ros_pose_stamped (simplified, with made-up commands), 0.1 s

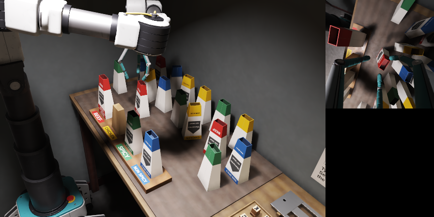R 483 -62 1014, -1 0 -100, 98 -17 -1, 69, tips 0 -41 199, 35 20 199, -35 20 199. Base. Camera -37 -1039 1616, 46 67 -58, 84 -55 3
pose: {position: {x: 0.4833, y: -0.0616, z: 1.0138}, orientation: {x: -0.766, y: -0.643, z: 0.003, w: 0.004}}
gripper: {position: 0.0687}
thumb: {thumb_x: 0.0000, thumb_y: -0.0408, thumb_z: 0.1995}
index: {index_x: 0.0353, index_y: 0.0203, index_z: 0.1994}
middle: {middle_x: -0.0353, middle_y: 0.0203, middle_z: 0.1994}
base: {forward: 0.0000, left: 0.0000, turn_left: 0.000}

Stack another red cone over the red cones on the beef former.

pose: {position: {x: 0.5117, y: -0.0717, z: 0.9937}, orientation: {x: -0.774, y: -0.633, z: 0.000, w: 0.001}}
gripper: {position: 0.0692}
thumb: {thumb_x: 0.0000, thumb_y: -0.0410, thumb_z: 0.1999}
index: {index_x: 0.0356, index_y: 0.0204, index_z: 0.1995}
middle: {middle_x: -0.0356, middle_y: 0.0204, middle_z: 0.1994}
base: {forward: 0.0001, left: 0.0001, turn_left: 0.000}
